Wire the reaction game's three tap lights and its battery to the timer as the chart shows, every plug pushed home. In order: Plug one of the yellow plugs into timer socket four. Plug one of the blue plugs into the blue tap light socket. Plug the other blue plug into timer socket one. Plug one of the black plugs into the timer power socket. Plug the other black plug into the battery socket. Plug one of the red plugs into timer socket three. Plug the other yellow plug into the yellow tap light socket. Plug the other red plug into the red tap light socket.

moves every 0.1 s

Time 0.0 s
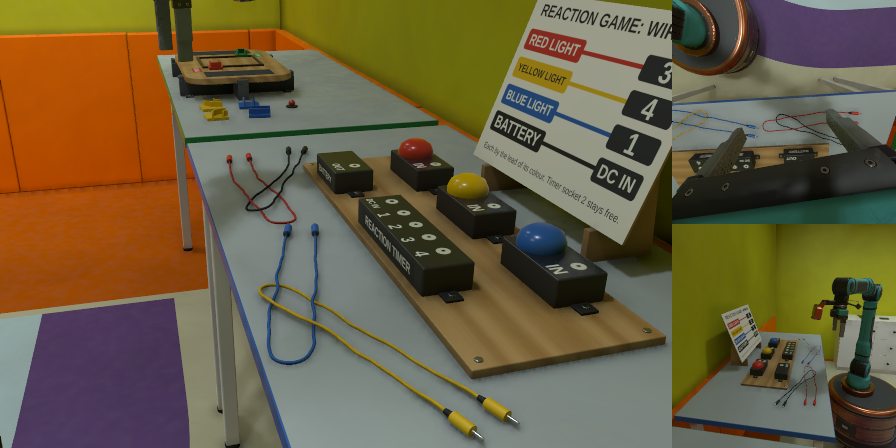C523 R440543510500600500456500590110

R500499498
R505500492500502500500
R513501481500504500493
R525503465500508499500
R537505449500512497485
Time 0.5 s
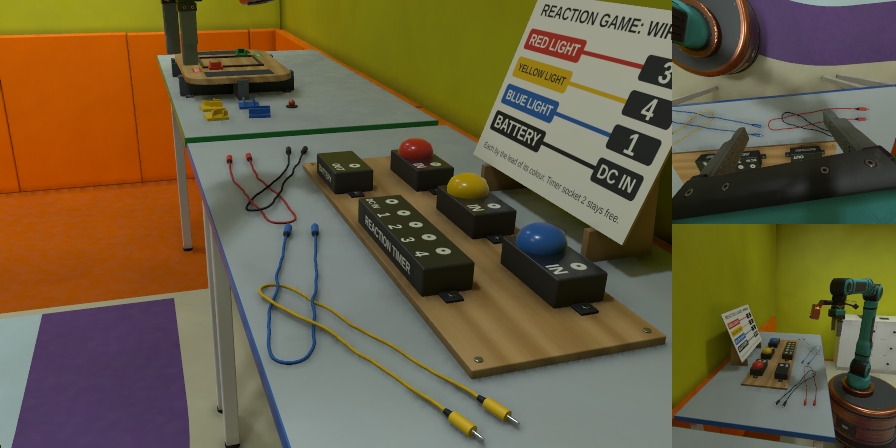C523 R444544505500600500461500592093

R546508437500517493500
R551512430500521489487
R554514426500523485500
R555516425500525481487
R557517424500526478500
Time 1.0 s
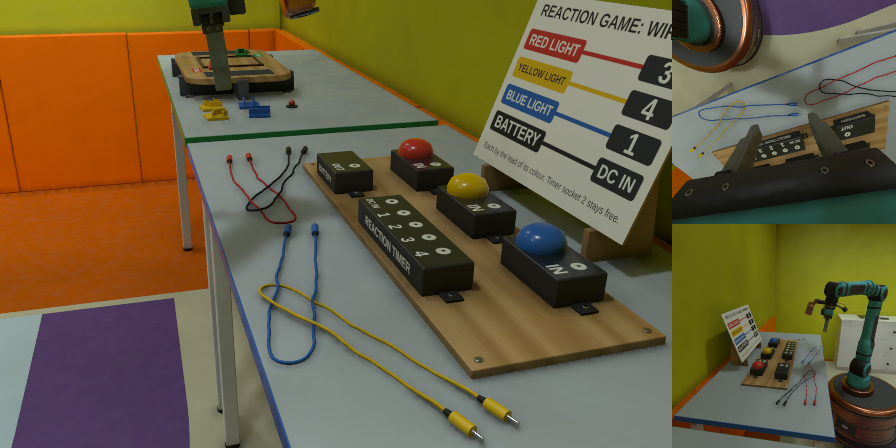C523 R464549479515599499488503599065

R557518424500527476487
R557519424499527476500
R557519424499526476487
R557520424498525476500
R556521424498525476490
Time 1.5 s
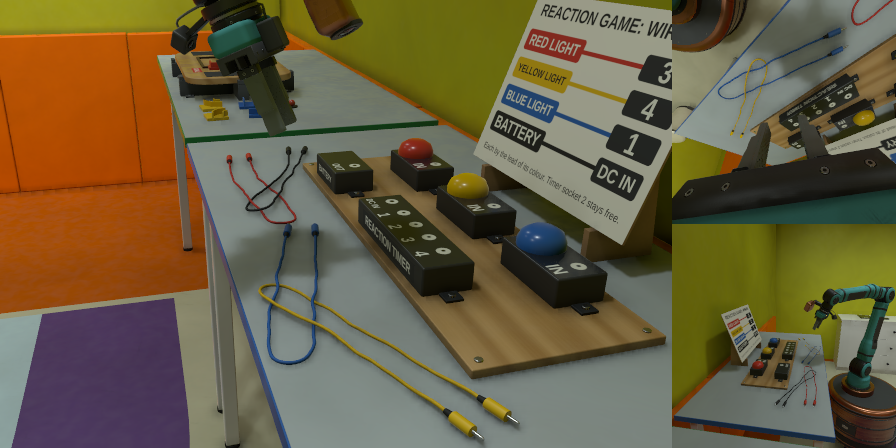C523 R486557451541590488523502597030

R556522424497524476500
R555523424496524477497
R555524425496523479500
R555524425495522480500
R554525426494520481500
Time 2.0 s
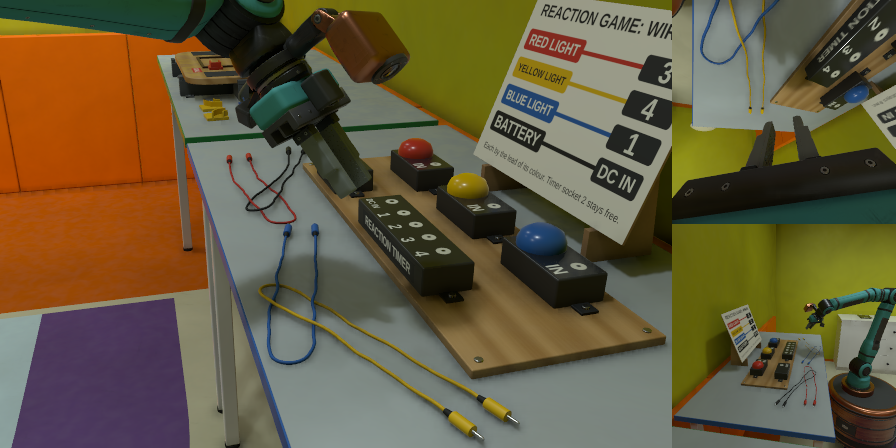C523 R508567423557576470552495585026

R554527427493519483500
R553529428493518486500
R553531429493518489500
R550535432493517494500
R546538436493516498500
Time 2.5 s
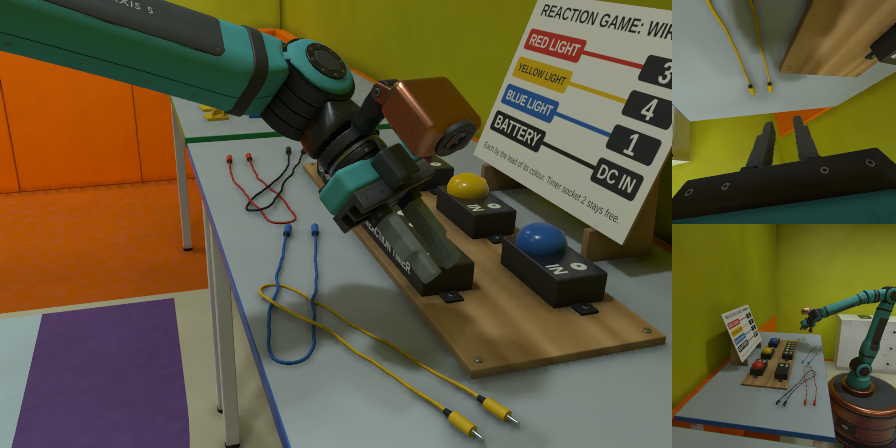C523 R528578396558564450569492572026

R538539447493513502500
R528537460494510504500
R517528475496506504500
R508517487
hold
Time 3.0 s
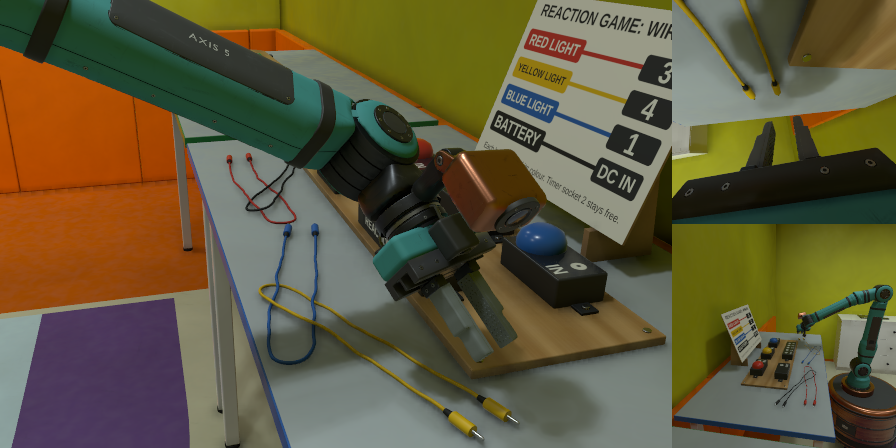C523 R537590384550563441577499564026

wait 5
R499498500
hold
hold
R499498500
hold
hold
R499509498500502500500
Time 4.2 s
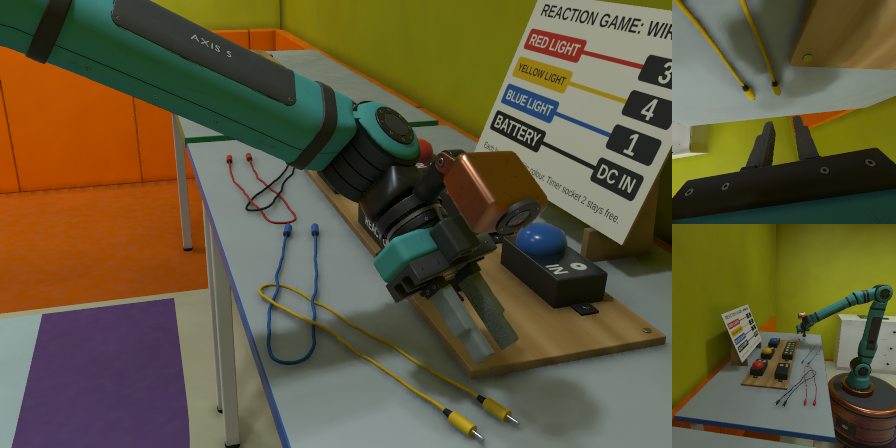C523 R537590384550563441577500564026

R500519497500503500500
R501531496500504500500
R502536496500504500500
R501533496
R500526497500502500500
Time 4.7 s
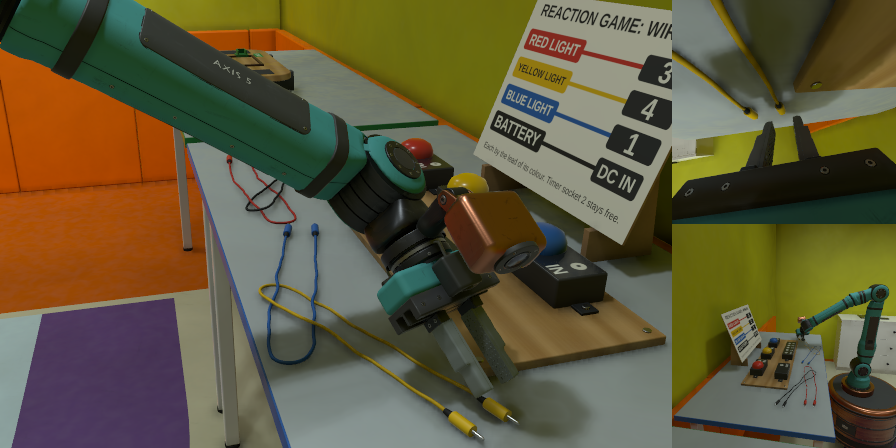C523 R538601382547563438580500561026

R500515498
hold
R499502499
R499500499500500500474
hold
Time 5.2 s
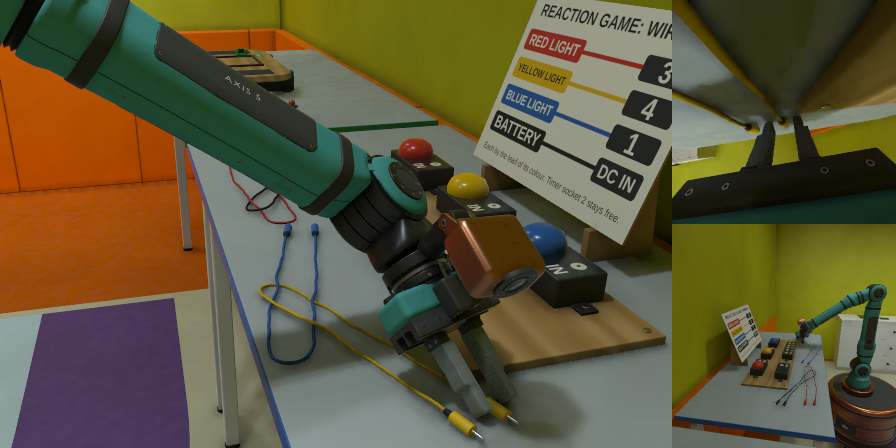C523 R538605382547563438580500560020

hold
hold
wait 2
R499486503501500497500
R499472508503499494500
R498456523508498491500
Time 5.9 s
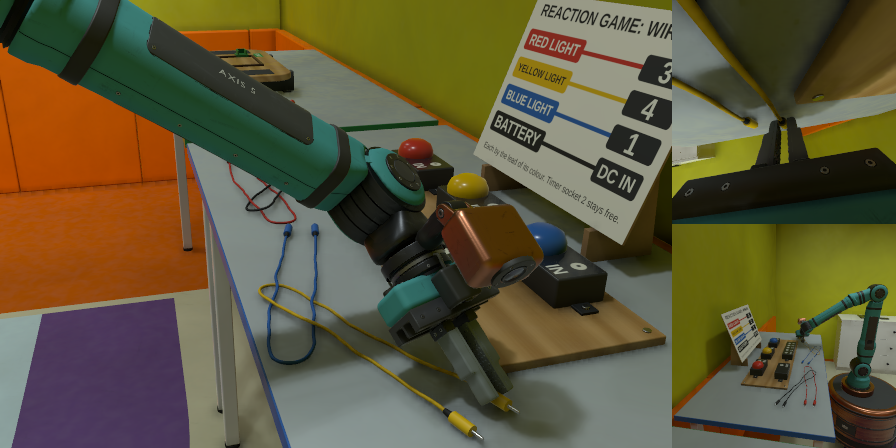C523 R538601383549563439580497560011

R497448537515499489500
R497451547525504491500
R497459549535509493500
R498468548543514496500
R498474547546516498500
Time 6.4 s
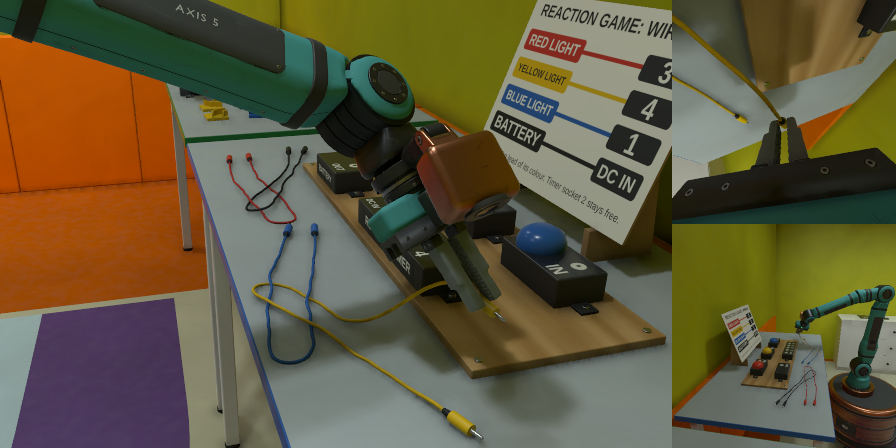C523 R537586398552574457582471549011

R497478546548518500500
R497479546548518502500
R497481547548518503500
R497482548548518504500
R497484549548519506500
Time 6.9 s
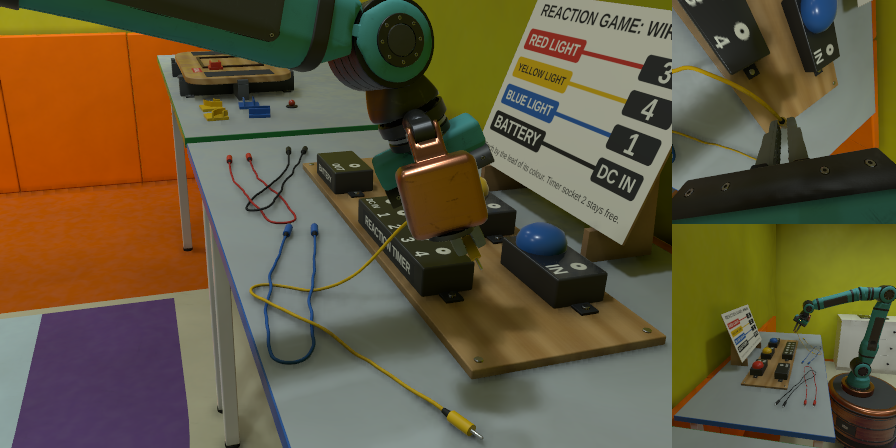C523 R536578417544590501590456500011

R497486549548519507500
R497489550547519509500
R498493551546519510500
R497503553542517513500
R498513552536515514500
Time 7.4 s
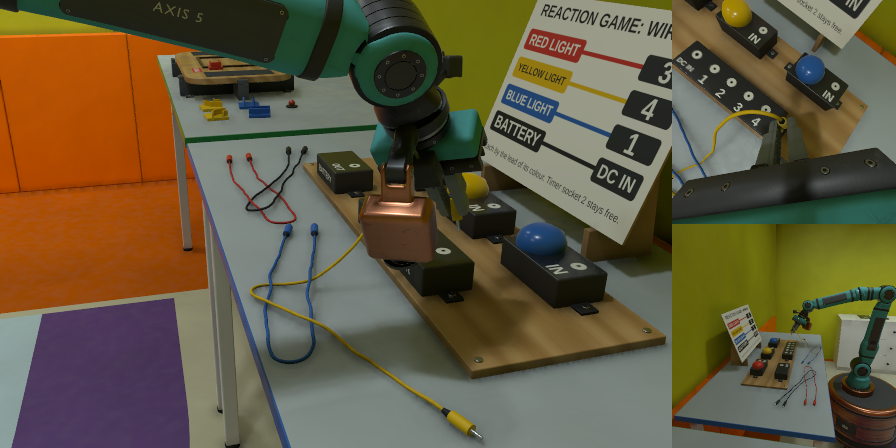C523 R535576437538582543588481457011

R498524541526510513500
R498529527515506511500
R498523513
R499515505
R499505501501500502500
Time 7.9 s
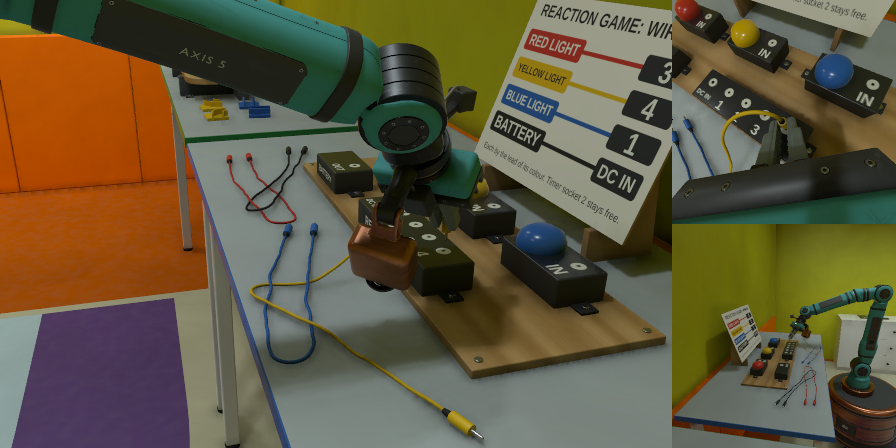C523 R534584446533577554586499449011

R499501500
hold
hold
R499503500
R498507500
R498509500
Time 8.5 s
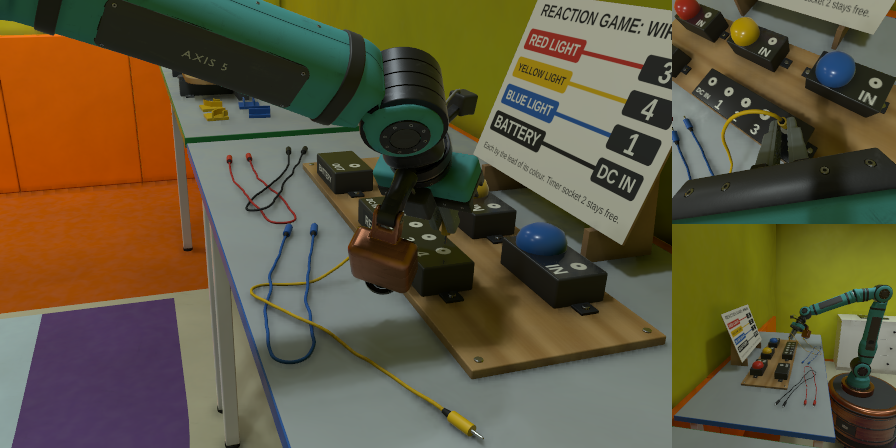C523 R534585446532578554586500449011

R498509500
R498507499
R499506499
R499504499
R500504500
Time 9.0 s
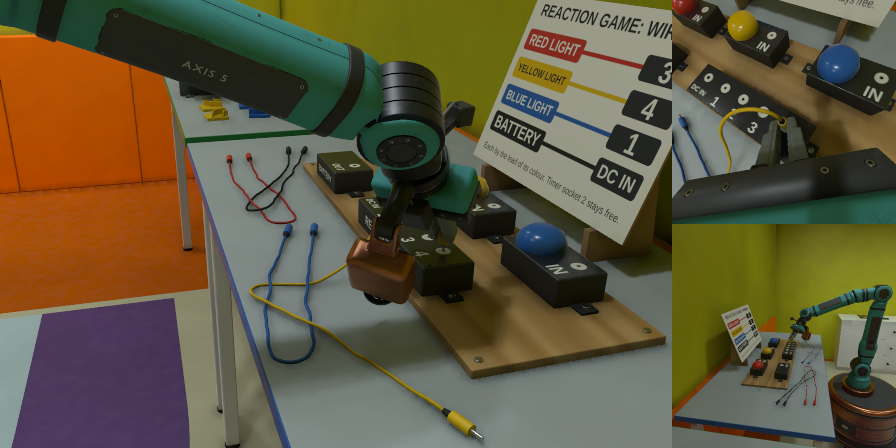C523 R534588446532577555586500449011

hold
hold
hold
hold
hold
R499503500
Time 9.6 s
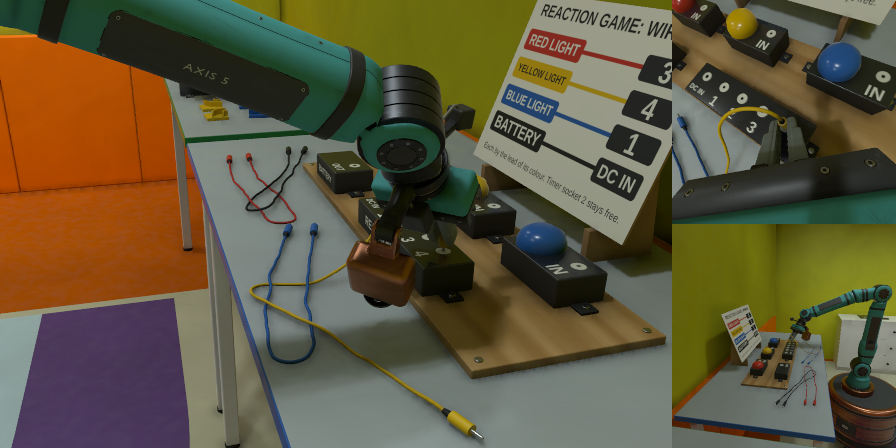C523 R534589446532578555586500449011

R499506500
R499508500
R499509500
R500510500
R500510500
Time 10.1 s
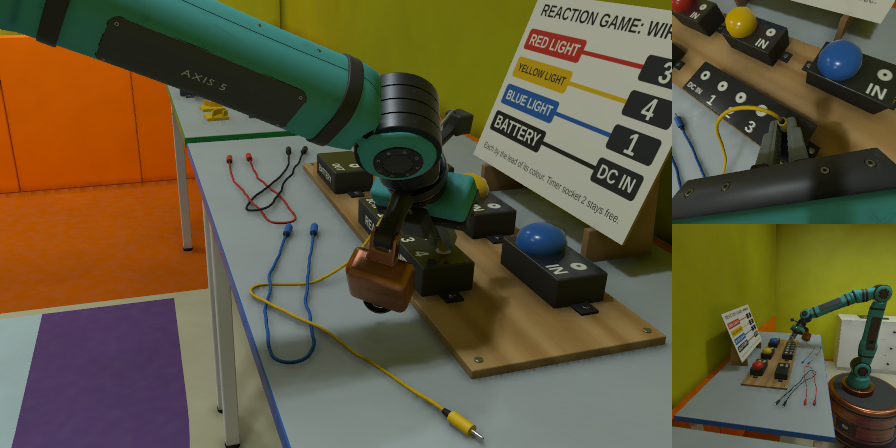C523 R534591446532577555586500449011

hold
hold
hold
R499502500
R499499500
R499498500
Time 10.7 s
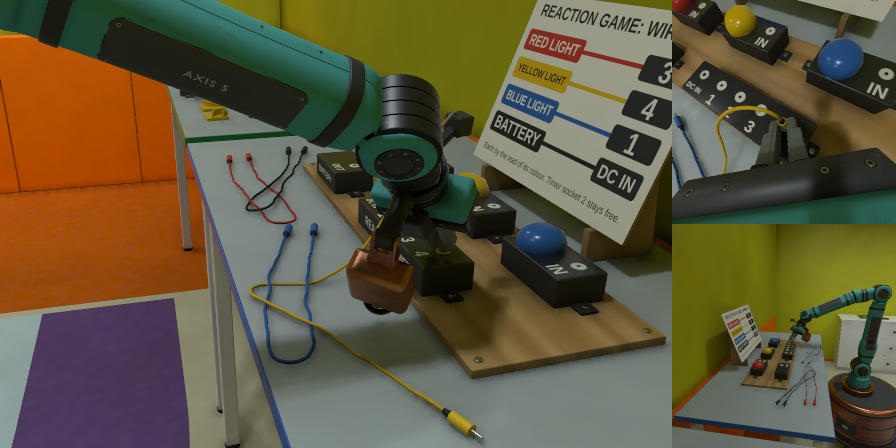C523 R534591446532577555586500449011

R499497500
hold
hold
hold
R499497500500500500516
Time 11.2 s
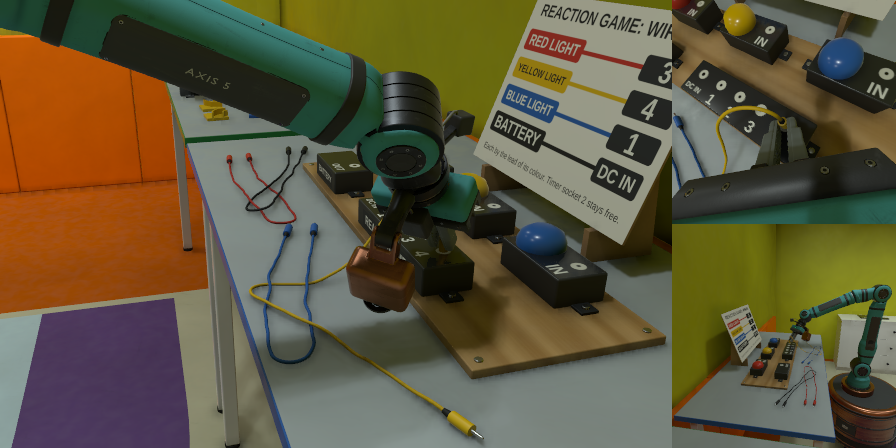C523 R534591446532578554586500449011

hold
hold
R500499499
R500500499
hold
hold
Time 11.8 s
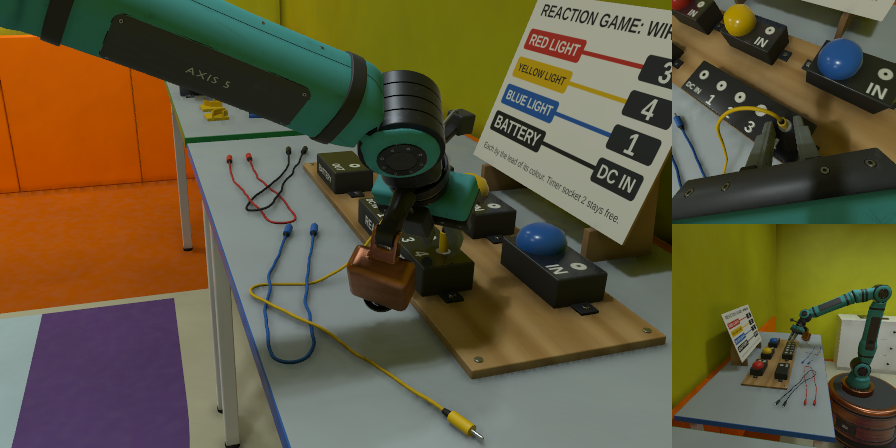C523 R534590446532578554586500449027

hold
R495488496501501497500
R489476492501501495500
R477459494502499492500
R464450501502496491500
R451455518499490492500
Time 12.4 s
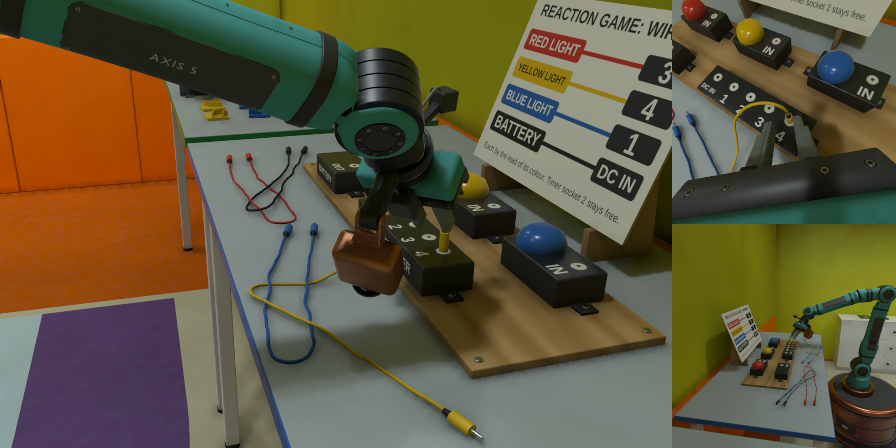C523 R529581444536575556586496450027

R441467535495484495500
R436486549491479500500
R436503556488475503500
R439520559485474506500
R444533558483474508500
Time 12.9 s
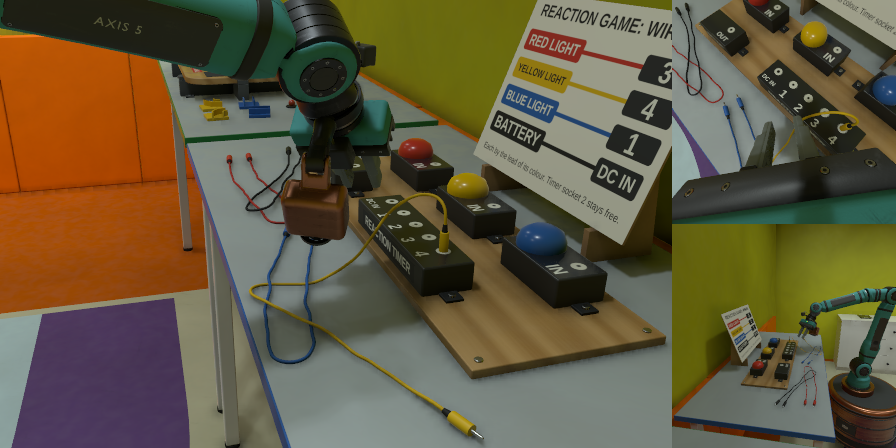C523 R507576460524580555596490473027

R453543554482477509500
R463547548484481510500
R474544538487486509500
R484536529491490507500
R491524518
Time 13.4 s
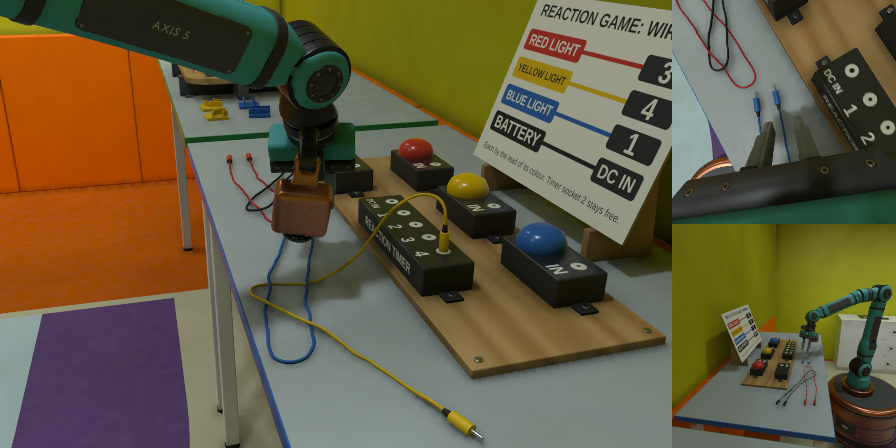C523 R493592478503591541600498498027

hold
hold
hold
hold
hold
R500507506500501500500
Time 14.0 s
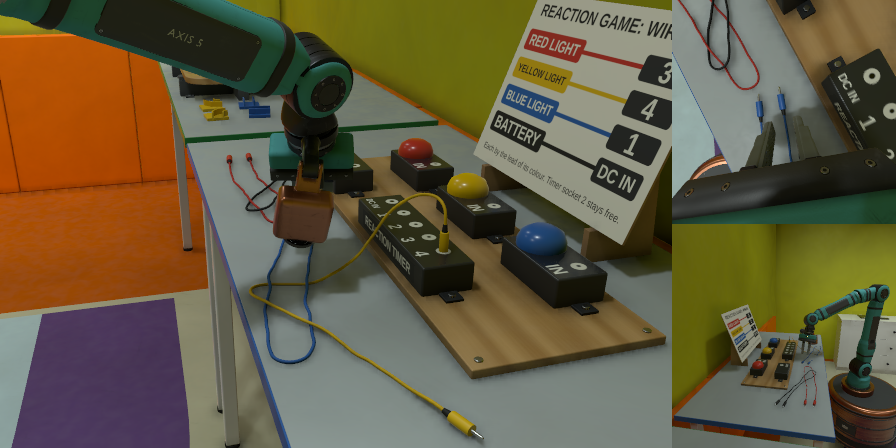C523 R492595480500592539600500501027

R500515512500502500500
R500524518
R499527521500502500500
R499524519500502500500
R499519515
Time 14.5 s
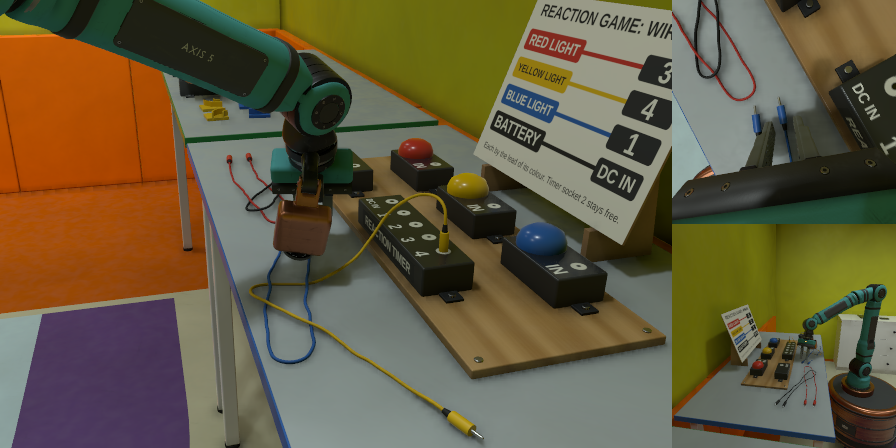C523 R492602486501592539600500499027

R500511509
hold
hold
R499500500501500500474
hold
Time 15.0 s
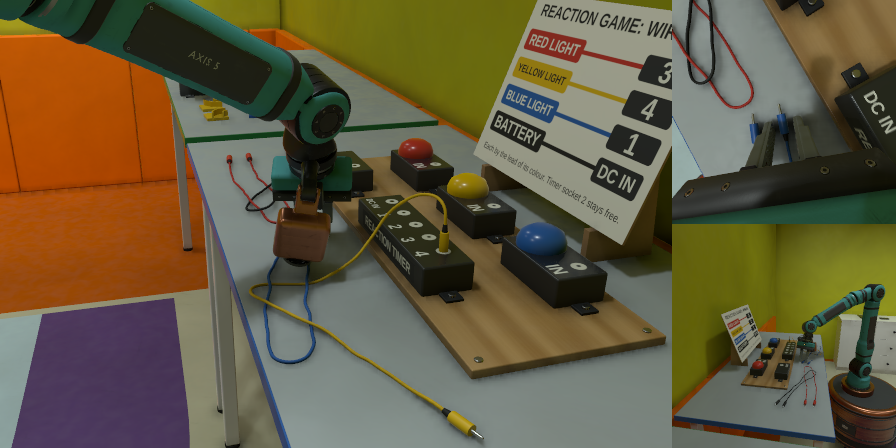C523 R492606489501592539600500498019

hold
R500500500500500500500
hold
hold
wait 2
R502487498502500498500
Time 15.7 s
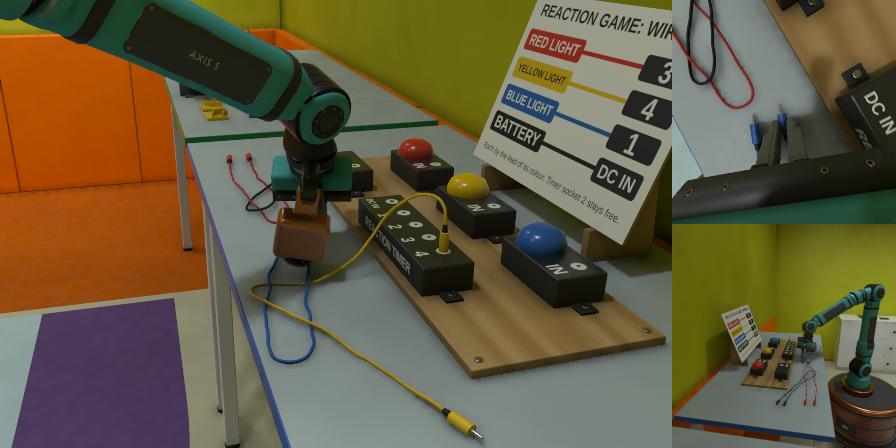C523 R492606489501592539600500498010

R507472495504501495500
R519453488506502490500
R530441479506502484500
R541440472503497474500
R546447469499491465500
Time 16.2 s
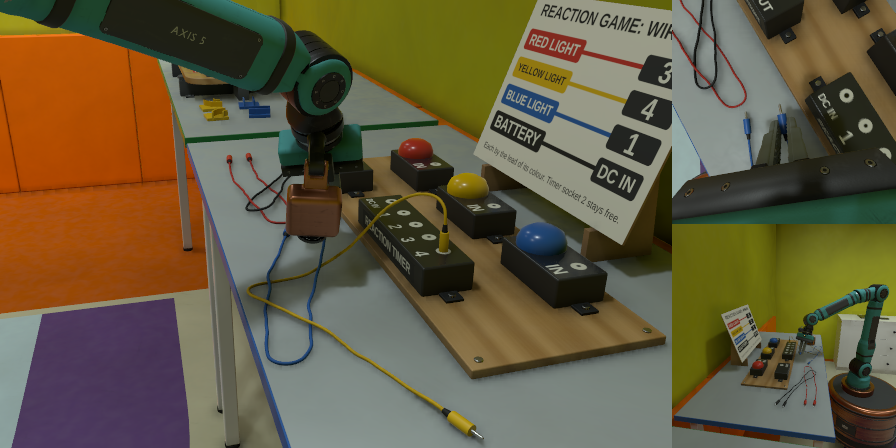C523 R500591484513589544599487497010

R546456469494485459500
R544465470490482456500
R542472472486480455500
R541475472484479456500
R541478472481479457500
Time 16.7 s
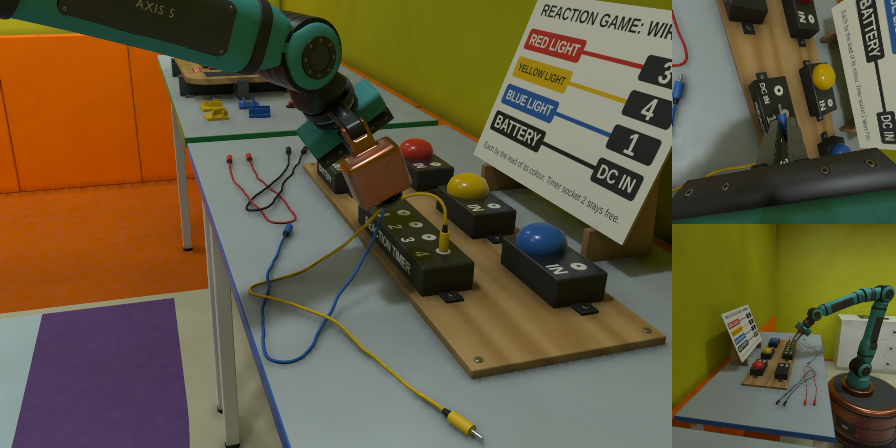C523 R517577473549576542576439523010

R542480471479479458500
R543483470477479459500
R544484470476478460500
R544487470474478461500
R544489470473479463500
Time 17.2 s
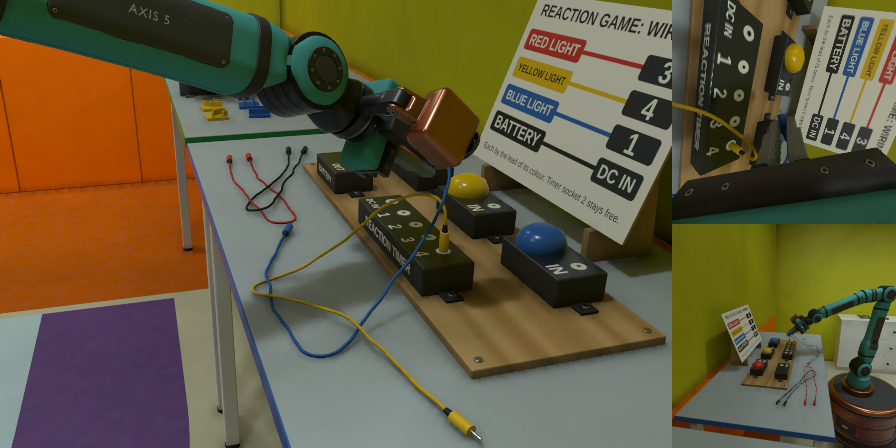C523 R533571463573555541526423559010

R540492472474481468500
R536494475477484473500
R530495477480486478500
R528496479481487480500
R531498477478486480500
